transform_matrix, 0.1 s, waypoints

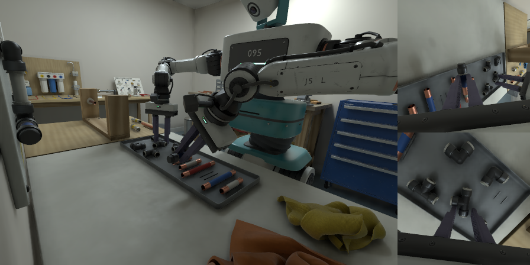R 291 -317 19, 0 0 -100, 49 -87 0, 37. L 415 -22 86, 1 -65 -76, 0 -76 65, 14. Base. Camera 715 339 282, -68 -68 -27, -72 69 5
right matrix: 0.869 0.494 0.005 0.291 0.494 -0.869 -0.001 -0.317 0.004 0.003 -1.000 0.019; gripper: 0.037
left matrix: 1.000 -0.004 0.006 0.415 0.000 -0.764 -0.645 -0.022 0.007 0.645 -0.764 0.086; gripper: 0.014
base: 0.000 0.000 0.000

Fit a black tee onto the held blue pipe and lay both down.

right matrix: 0.870 0.493 0.003 0.291 0.492 -0.870 0.009 -0.317 0.007 -0.007 -1.000 0.020; gripper: 0.000
left matrix: 1.000 0.001 -0.001 0.414 0.000 -0.765 -0.644 -0.023 -0.001 0.644 -0.765 0.086; gripper: 0.000
